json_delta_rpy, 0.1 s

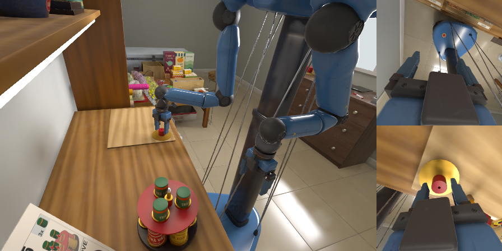R 315 -335 47, 0 0 -100, 49 -87 0, 56. L 166 216 131, 0 0 -100, 0 -100 0, 94. Base. Camera 629 516 645, -42 -74 -53, -89 45 8

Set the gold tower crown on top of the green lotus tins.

{"right": {"position": {"x": -0.2, "y": 0.2, "z": -3.5}}}
